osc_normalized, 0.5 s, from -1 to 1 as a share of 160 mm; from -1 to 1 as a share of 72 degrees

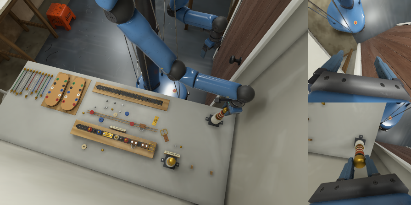R 586 41 1039, 0 0 -100, -86 52 0, 35. L 237 238 1025, 0 0 -100, 0 100 0, 94. Base. Camera 607 -420 1953, -30 18 -94, 59 80 -4

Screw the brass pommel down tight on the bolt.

[0.000, 0.000, 0.000, 0.000, 0.000, -0.520, 0.49, 0.000, 0.000, 0.000, 0.000, 0.000, 0.000, -1.00, 0.000, 0.000, 0.000]
